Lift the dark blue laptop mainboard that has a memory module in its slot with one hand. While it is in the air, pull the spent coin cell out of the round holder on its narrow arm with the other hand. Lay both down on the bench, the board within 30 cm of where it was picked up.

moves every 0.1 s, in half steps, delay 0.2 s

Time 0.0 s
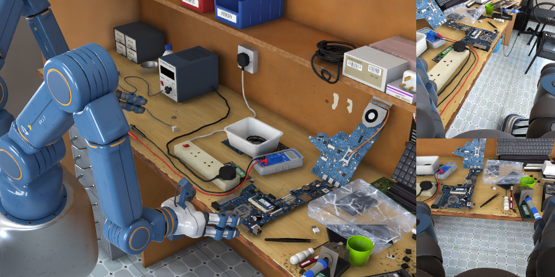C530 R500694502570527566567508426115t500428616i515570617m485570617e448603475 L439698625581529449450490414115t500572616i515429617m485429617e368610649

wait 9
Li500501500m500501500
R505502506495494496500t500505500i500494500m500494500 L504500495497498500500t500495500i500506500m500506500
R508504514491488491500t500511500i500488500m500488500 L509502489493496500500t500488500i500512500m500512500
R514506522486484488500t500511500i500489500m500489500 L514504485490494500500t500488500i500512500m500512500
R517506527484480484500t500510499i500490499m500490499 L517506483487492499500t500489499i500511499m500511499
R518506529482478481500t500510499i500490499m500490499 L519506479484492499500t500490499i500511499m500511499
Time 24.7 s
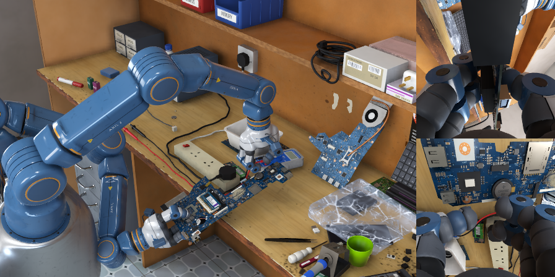C530 R533715581506600505410508457016t500480608i515518609m485518609e472631536 L484742555592467520471406482007t500519615i516489620m485490619e425714606

hold
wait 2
R495500496503502493500
R490504493507502485500
R487506489510502480500
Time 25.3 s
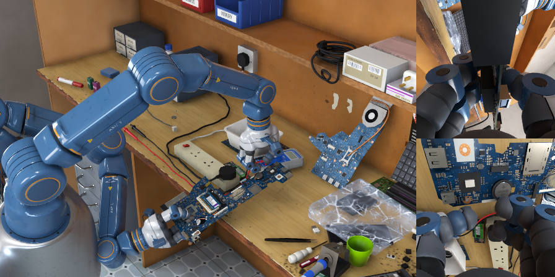C530 R533715581507600505410508457016t500480608i515518609m485518609e472629535 L484742555592467520471406482007t500519615i516489620m485490619e425714606

R487506489512504479500
R489504491510504480500
R489504491510502483500
R490502493508502487500
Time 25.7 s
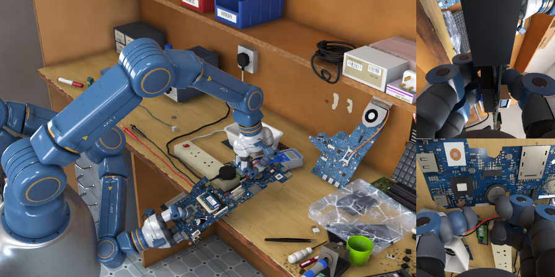C530 R531716579521597512411525461016t500480608i515518609m485518609e467622531 L484742555592467520471406482007t500519615i516489620m485490619e425714606

R494502495506502491500
hold
R499500498 Li501523483m499521485
R499498498499500498500
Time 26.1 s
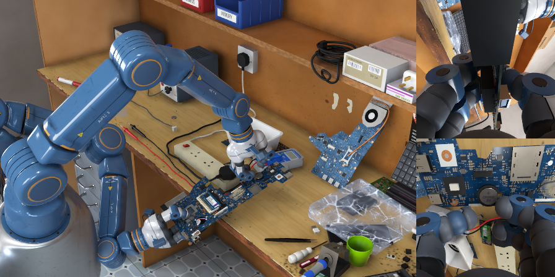C530 R529717578530594517414535463016t500480608i515518609m485518609e465619530 L484742555592467520471406482007t500519615i516489620m485490619e425714606

hold
R498498501500500500500
R500500500
R500506500500500503500
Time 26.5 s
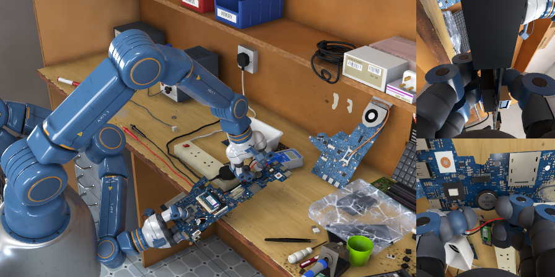C530 R529717578531594517414535463016t500480608i515518609m485518609e464619531 L484742555592467520471406482007t500519615i516489620m485490619e425714606

R500510503501498504500
R501510502
R503510500
L496500498
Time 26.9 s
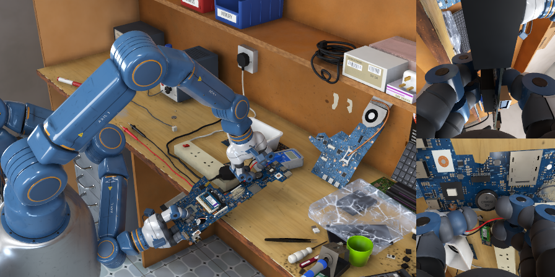C530 R529719578529594517413533463016t500480608i515518609m485518609e466620530 L484742555592467520471406482007t500519615i516489620m485490619e425714606

R500502500
R500500500 L496498498
hold
hold
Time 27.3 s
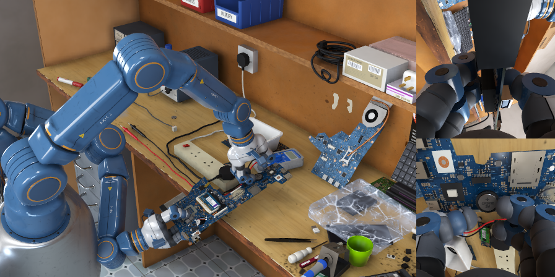C530 R530720578529594517413533463016t500480608i515519610m485518609e466621531 L483742555592468520471406482007t500519615i516489620m485490619e425714606

R500500500498500501500 L493500497
R500500500498500504500i500498499 L489502495
R501498502498500504500 L488504494
R501498502500500503500 L485504493
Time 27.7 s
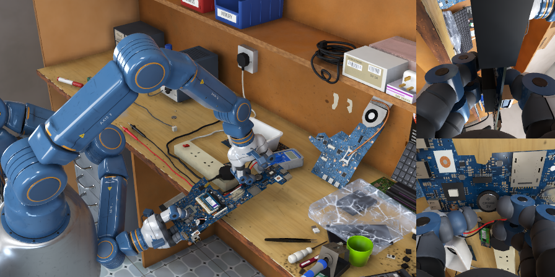C530 R529720578528595516413532463017t500480608i515521611m485518609e467621531 L483742555592468520471406482007t500519615i516489620m485490619e425714605

Ri500494497 L485504493
Ri500492495 L488502494
Ri500490494 L491502494
Ri500488493 L489502495
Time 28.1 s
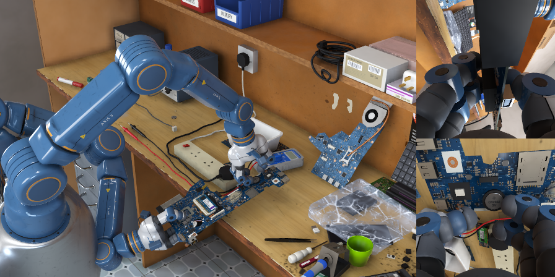C530 R529720578525595516412529463019t500480608i515525613m485518609e467622531 L481743554592468521471406482007t500519615i516489620m485490619e425715605

Ri500487492 L489502495
Ri500485491
hold
Ri500483490
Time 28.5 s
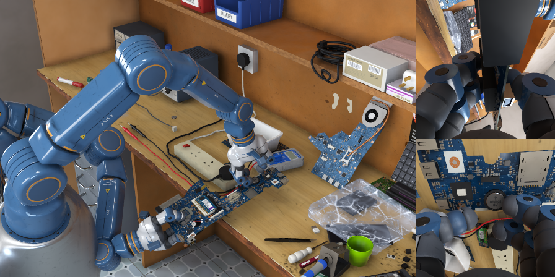C530 R529721578525596516412529463020t500480608i515525613m485518609e467622531 L480743554592468521471406482007t500519615i516489620m485490619e425715605

Ri500482489 L491504494
Ri500482488
Ri500481487
Ri500481486 L491502494
Ri500480485
R508494501503498493500
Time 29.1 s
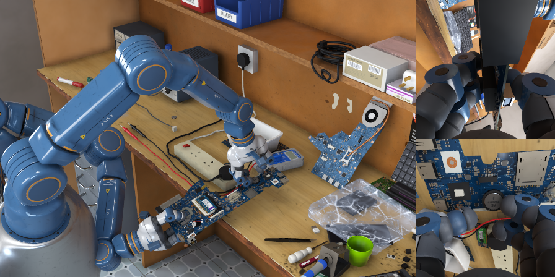C530 R529721578525596515412529463019t500480608i515523612m485518609e467622531 L481743554592467521471406482007t500519615i517489620m485490619e425715605

R508494501503498490500i500480485
R508492504505500486500i501480484
R508490504507500485500
R508490504507498485500
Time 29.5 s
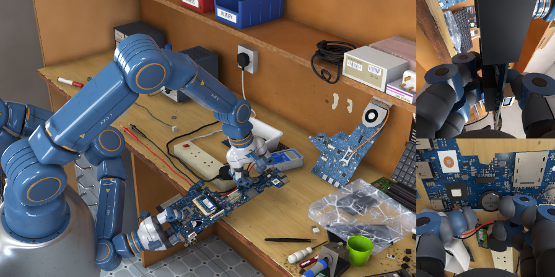C530 R528721578529594517413533463018t500480608i515521611m485518609e466621531 L481743554592467521471406482007t500519615i517488620m485490619e425715605

R508490504507498485500i500481484 Li501523484
R508488504506500488500i500480484
R510488503506498488500
R511490505505498486500i500481484
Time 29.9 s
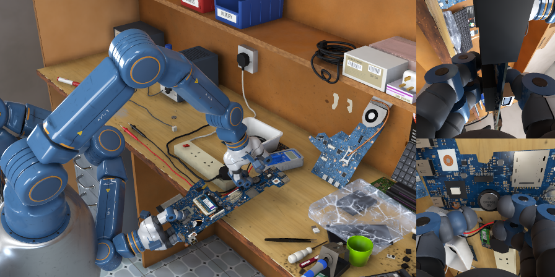C530 R528721578535591520415540465017t500480608i516520610m485518609e463618532 L481743554592467521471406482007t500519615i517488620m485490619e425715605

R509490506503498488500
R498500501501500494500i500500501
R499500498i500511510
Ri500514512
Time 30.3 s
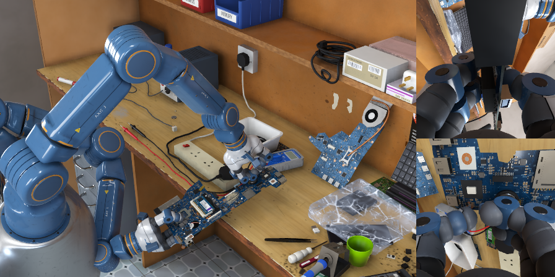C530 R529720578542588522419547466009t500480608i516504597m485518609e461617535 L479743553592468520471406482007t500519615i516489620m485491619e425716605

Ri500512508
hold
hold
R497492500i499503502
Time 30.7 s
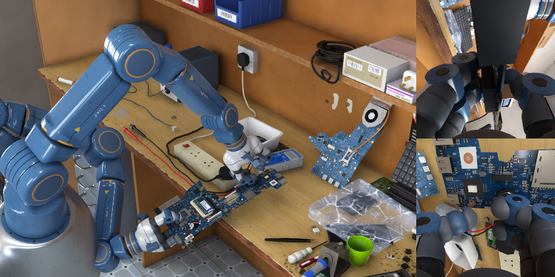C530 R529720578542588522419548466015t500480608i516516608m485518609e461617535 L479744553592468520471406482007t500519615i516488620m485491619e425716604

R493484497500500503500
R488490497496498508500
R486502495492498513500
R488508494493500515500
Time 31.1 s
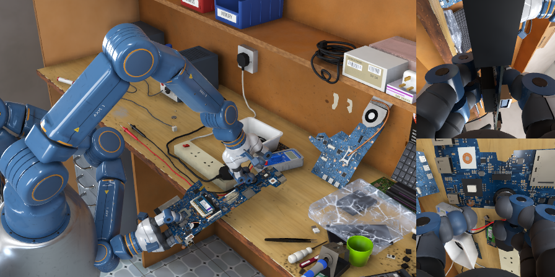C530 R528718578540589521418545465016t500480608i515519610m485518609e461616533 L479743553592467520471406482007t500519615i516489620m485491619e425715605

R486508495493500515500i500499500
R488504497494500512500
R490502497496500508500
hold
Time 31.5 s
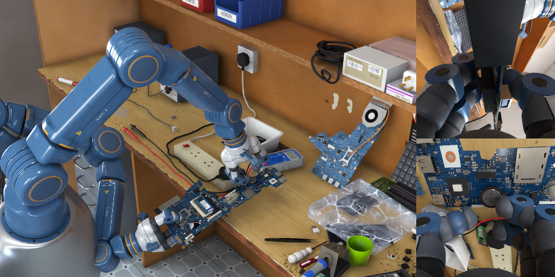C530 R525720577530594517414534463016t500480608i515519610m485518609e463618530 L479743553592467520471406482007t500519615i516489620m485491619e425715605

hold
hold
R502504499500500503500
R504508495501500504500
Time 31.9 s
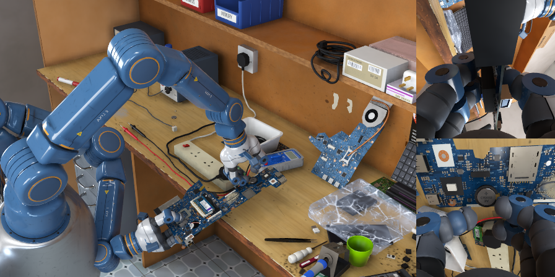C530 R525720576528595516413532462016t500480608i515518610m485518609e464618530 L479743553592467520471406482007t500519615i516489620m485491619e425716604

R505510496
R503510498 Le504494495
R500506503 L496500498
R500504500 L494500499
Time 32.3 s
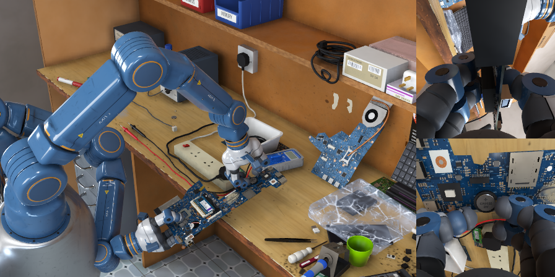C530 R526722576526595516413531463016t500480608i515518610m485518609e466620530 L479744553592468520471406482007t500519615i516489620m485491619e425715604

Ri500501500
L497498500
hold
hold
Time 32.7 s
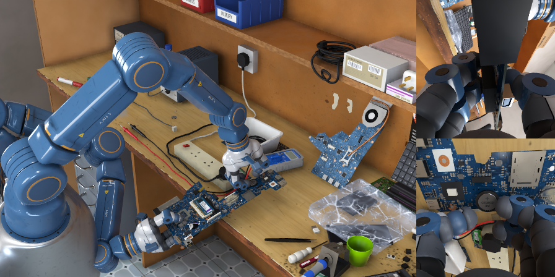C530 R526723576527595516413531463017t500480608i515519610m485518609e466620530 L479744553592468520471406482007t500519615i516488620m485491619e425715604

R500500500498500504500i501499499 L495500496e504496492
R501500502496500505500 L492500496e506494491
R501500502498500504500 L492500496e504496495
R501498502499500506500i500496498 L490500497
R503498500497500507500 L493500497502502499500
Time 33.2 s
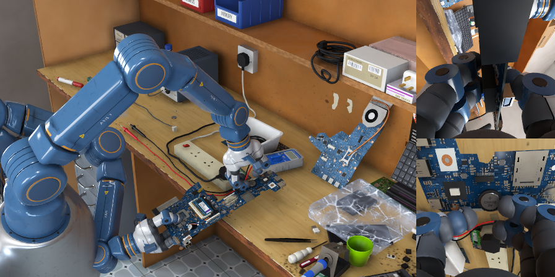C530 R526723576524596514412527462018t500480608i515522611m485518609e467621530 L478744553592468520471406482007t500519615i516488620m485491619e426714603

R503498500496498508500i500494497 L495500496
R502500503496498508500i500493496
R504500502497500507500i500492495
Ri500491495
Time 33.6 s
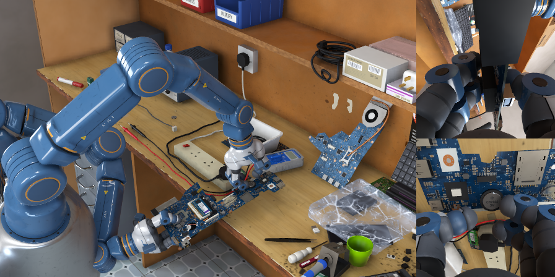C530 R526723576517598512410520461018t500480608i515523611m485518609e469623530 L477744553593468519471406482007t500519615i516488620m485491619e426714603

hold
Ri500490494
Ri500490494
R502496503t500503500i500494496m500497500
R502496503500498500500t500502499i500495497m500499499
R504496502500498503500t500507496i500491495m500494497
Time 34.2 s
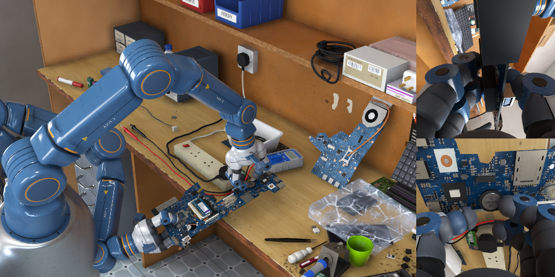C530 R526723576515598511410518461017t500480608i515522611m485518609e469624530 L477744553593468520471406482007t500519615i516488620m485491619e426714603

R504498502498500504500t500511491i500486491m500491493
R504498502496500505500t500511490i500484490m500490493 L496500498
R504496502497498507500t500508493i500484490 L497498500
R504496502499498506500i500485489m500495497
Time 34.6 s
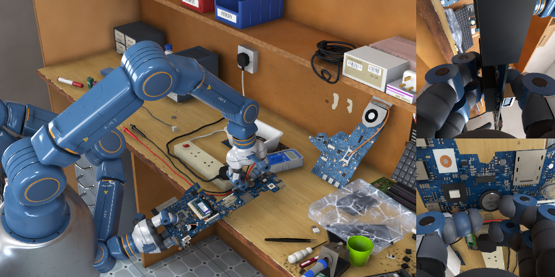C530 R526724576511599509409514461004t500490601i515521611m485511604e470626531 L478744553593468520471406482007t500519615i516488620m485491619e426714603

R506496501500500503500t500504500i500484489m500495499
R507496503498500501500i500484489m500496499
Rt500503500i500484489m500496499
Rt500503500i500485490
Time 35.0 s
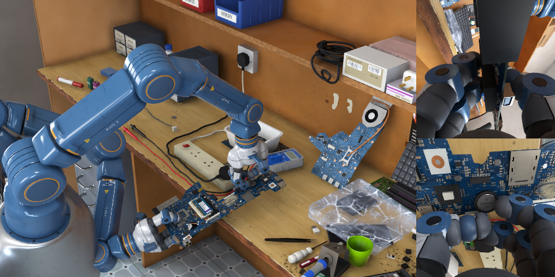C530 R526724576507599507409509460000t500494599i515517610m485506603e471627531 L478744553593468520471406482007t500519615i516488620m485491619e426714603

Rt500501501i500487491m500498500
Rt500491508i500495499m500507506
hold
Ri500493497
Rt500493503i500494495m501506502
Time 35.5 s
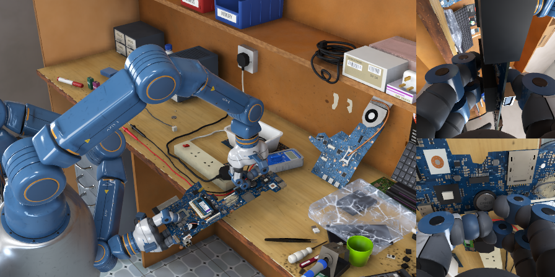C530 R526724576507599507409509461000t500492603i515518612m484508606e471628531 L478744553593468520471406482007t500519615i516488620m485491619e426714603

R502496503502502499500t500494501i500494494m501506501 Lt500478483i502522485
R502496503503506500500i500494493 L495500496
R504496502503508500500i500493493 L493502497
R504496502502508499500i500492493 L492502496
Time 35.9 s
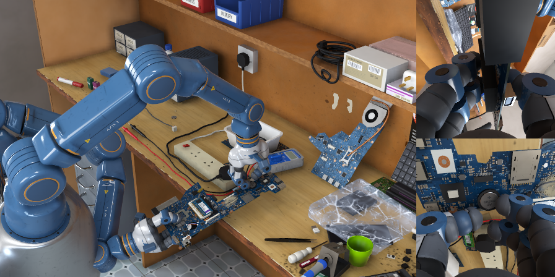C530 R526724576507599508408509462011t500484607i515520613m485515609e472628531 L478744553593468520472406482007t500519615i517488620m485491619e426714603

R504496502502508499500i500491492
R504496502503508500500t500500501i500490492
Ri500489491
R503496500502502499500t500499501i500493495
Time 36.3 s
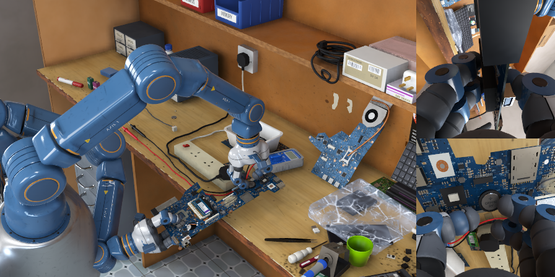C530 R526724576507599508406509468014t500482607i516521612m485517609e472628531 L477744553593468520471406482007t500519615i517488620m485491619e426714603

Ri500501502
Ri500504504
Rt500497500i500506504m500502500
R497494500
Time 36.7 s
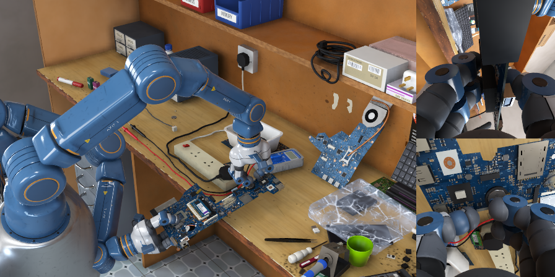C530 R527723577507599509405510470010t500482608i516513606m485517609e472628531 L477744552593468519471406482007t500519615i516488620m485491619e426714603

R494488499t500497500
R492492496503496493500
R491500494504494485500t500499500
R491502494503494483500t500501500
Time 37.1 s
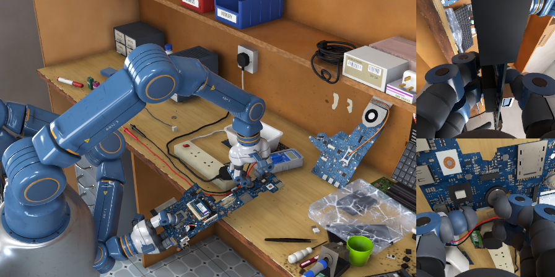C530 R526722576508599509405511469016t500480608i516518609m485518609e470626530 L477744552593468519471406482007t500519615i516488620m485491619e426714603

R492502496504494485500
R493502497503494488500
R492502496502496489500
R493502497503496490500
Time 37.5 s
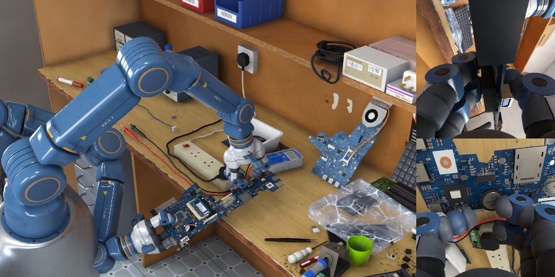C530 R525722575519597513409522465016t500480608i516518609m485519609e467622529 L477744552593468519471406482007t500519615i516488620m485491619e426714603

R494500499503496493500
hold
hold
hold
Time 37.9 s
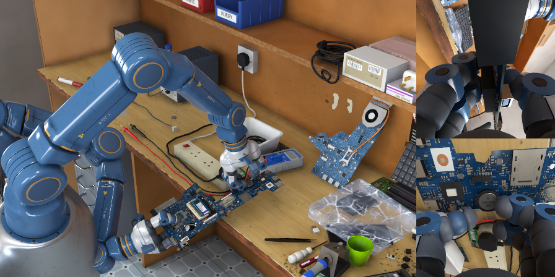C530 R524723575524596515412528463016t500480608i516518609m485519609e466620529 L477744552593468519471406482007t500519615i516488620m485491619e426714603

R496492498502500496500
R496488498503500493500 L500496500
R507486503 L511494505
R519490506 L524492510e494502516
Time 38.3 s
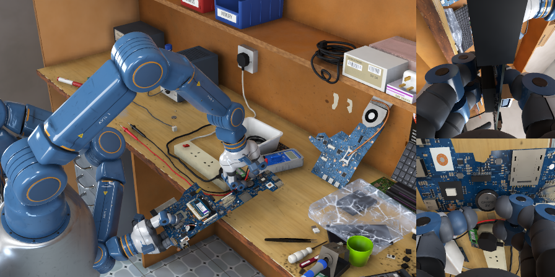C530 R523722575526595516412530463016t500480608i516518609m485519609e464618529 L477744552593468519471406482007t500519615i516488620m485491619e426714603

R531492512 L536488516e490506524
R537488518 L540486518
R534488513 L533488515
R526490509 L524490510
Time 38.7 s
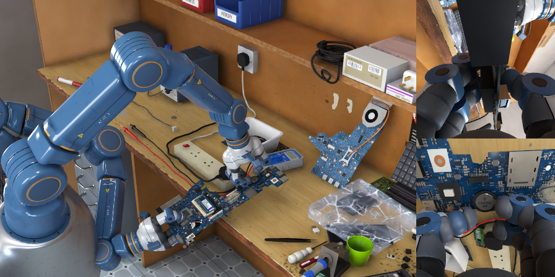C530 R528720577527595516412531463016t500480608i516518609m485519609e467621529 L483743555593468519471406482007t500519615i516488620m485490619e425714607

R514494505 L514494505
hold
hold
hold
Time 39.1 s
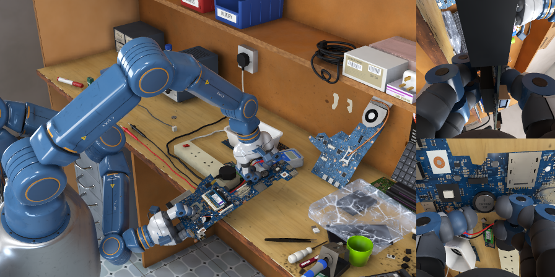C530 R533718579527595516412531463016t500480608i516518609m485519609e468623530 L487741557593468519471406482007t500519615i516488620m485490619e425713608

R500498503499500498500
R501498504498500497500
R501500504
R501504502
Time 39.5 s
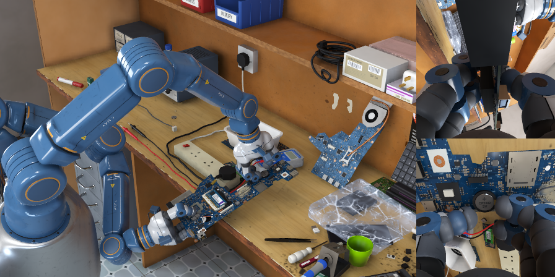C530 R533718579528595516413532463016t500480608i516518609m485519609e468623531 L487741557593468519471406482007t500519615i516488620m485490619e425713608

R500504500 L496498498
R500504500 L493500497
hold
hold
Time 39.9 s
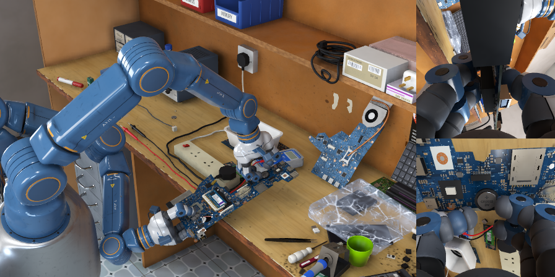C530 R533719579528595515413532463016t500480608i516518609m485519609e468623532 L487741557593468519471406482007t500519615i516488620m485490619e425713608

hold
R498500497i499501500
R495500496
Ri499501501
R497500500
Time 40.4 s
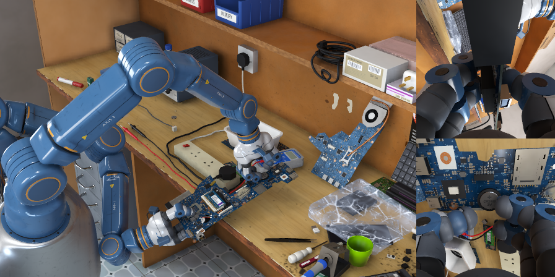C530 R533719579528595515413532463016t500480608i515518609m485519609e468623531 L487742557593468519471406482007t500519615i516488620m485490619e425713608

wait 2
R499500498
Ri501500500
R500500500
hold
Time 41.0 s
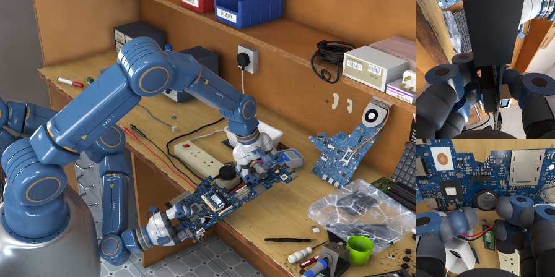C530 R533720579528595515413532463016t500480608i515519610m485519609e468623531 L487742557593468519471406482007t500519615i516488620m485490619e425713608

R500500500498500501500 L496498498
R500500500496500505500 L489502495
R500500500496500508500 L484504494
R503498500497500507500i500498499 L484504494
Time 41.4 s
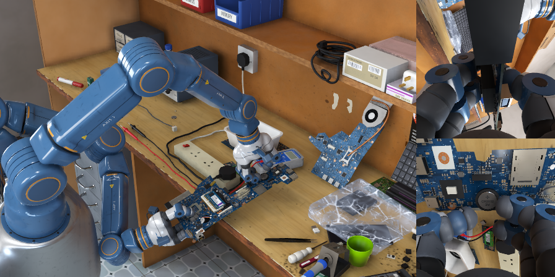C530 R533720579526595514412530463017t500480608i515520610m485519609e469624532 L486742556593468519471406482007t500519615i516488620m485490619e425714607

R503498500499500506500 L485504493
R503496500499500506500i500493497 L485504493
R504496502i500491495 L488502494
R506496501498500501500i500489494 L489502495
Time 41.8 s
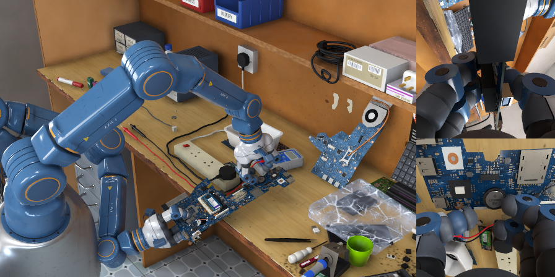C530 R533720579521597512410524462020t500480608i515526613m485519609e470626532 L483743555593468520472406482007t500519615i516488620m485490619e424715607

Ri500487492 L489502495
Ri500485491
R505494504502498499500i500484490
Ri500483489
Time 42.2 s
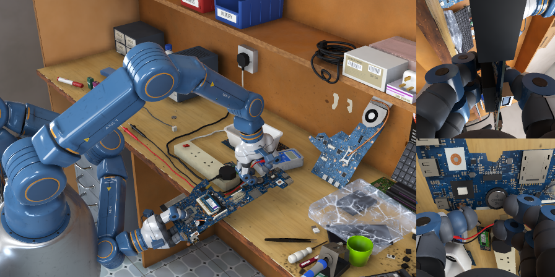C530 R533720579519598510410522462020t500480608i515527613m485519609e471627532 L483743555593468520472406482007t500519615i516488620m485490619e424715607

Ri501482488
Ri501481487
Ri501480486
Ri500480486
Ri500479485
Ri500479484
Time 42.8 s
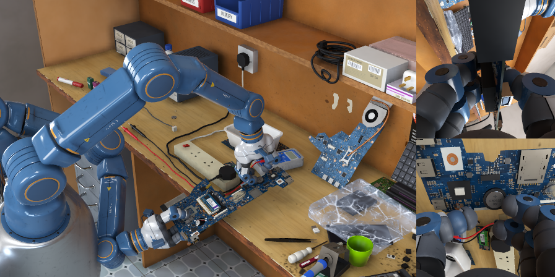C530 R532721579518598511410521462019t500480608i515524612m485519609e471627532 L483743556593468520471406482007t500519615i516488620m485490619e424715607

R510492503i501479483
Ri501479483
Ri501478482
hold
Ri500478481
R512488503498498504500
R516486506489498525500i500478480
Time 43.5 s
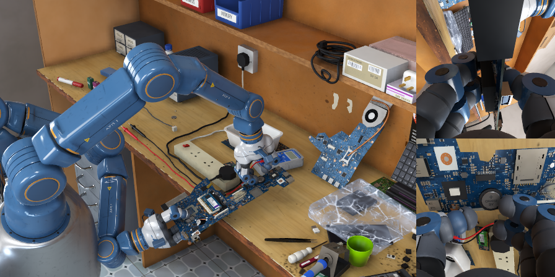C530 R532721579518598510410520462017t500480608i515521611m485519609e471627532 L484743556593468520471406482007t500519615i517488620m484490619e424715607

R516484506482498540500i500482484
R504496502488498531500i500505505
R500498500495498511500i500514513
Ri500515513
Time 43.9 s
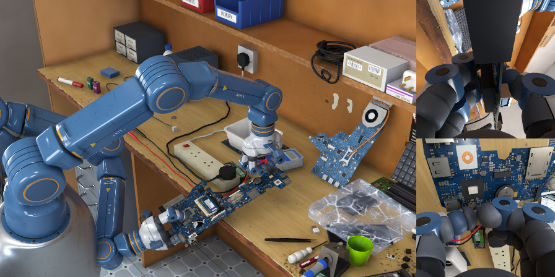C530 R535719580496600502408497461008t500480608i515503596m485519609e477638537 L482744555593468519472406482007t500519615i516488620m485490619e424715607

hold
Ri500506504
hold
R499498498502502499500t500502500i500499501m500497500
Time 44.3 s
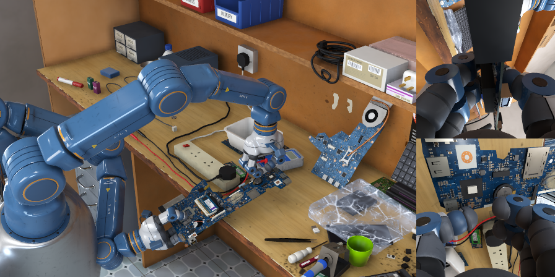C530 R534719580496600501408497460015t500480608i515517608m485519609e477638537 L482743555593468519471406482007t500519615i516488620m485490619e424715607

R498492497504508492500t500502499i500499500m500499499
R496488495508514487500t500506496i500495497m500495497 L500496500
R496490495510520483500t500510492i500491494m500491494 L506494501
R500496493510522480500t500510493i500491494 L512494503
